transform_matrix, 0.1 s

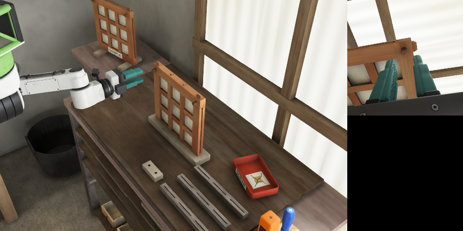R 857 -65 1137, 91 -41 -1, 1 0 100, 28. Base. Camera -140 -813 1980, 66 39 -64, 51 -86 0
matrix: 0.405 0.010 0.914 0.857 0.914 -0.004 -0.405 -0.065 0.000 1.000 -0.011 1.137; gripper: 0.028
base: 0.000 0.000 0.000

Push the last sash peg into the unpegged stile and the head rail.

matrix: 0.405 0.030 0.914 0.835 0.914 -0.012 -0.405 -0.055 -0.002 0.999 -0.033 1.140
